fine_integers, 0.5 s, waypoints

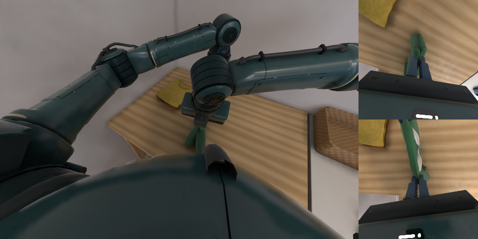R 350 5 962, 34 -3 -94, -8 -100 0, 7. L 493 -7 960, 0 -1 -100, -7 -100 1, 7. Base. Head 14 53. Camera 102 18 1276, 59 15 -79, 25 -97 0
35008,485,96160,30786,-1205,5437,655,49336,-744,95987,31288,-1142,-55,723,0,0,0,2482,9187

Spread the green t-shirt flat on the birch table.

34895,-947,95065,30780,-1230,5436,716,49299,-2147,94894,31291,-1147,-46,658,12,9,3,2483,9184
